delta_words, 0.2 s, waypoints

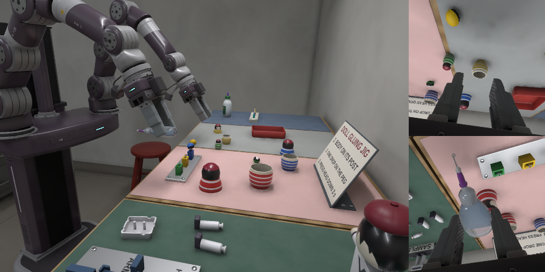R -92 177 619, 45 88 -15, 32 0 95, 38. L 8 225 961, 52 83 -21, 37 1 93, 37. Base. Camera 324, 0 30 95, 100 -1 0

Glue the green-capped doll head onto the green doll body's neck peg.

R right 1 down 2 near 2 tipaway 0 close 1 L right 1 down 1 near 2 tipaway 0 B529483499
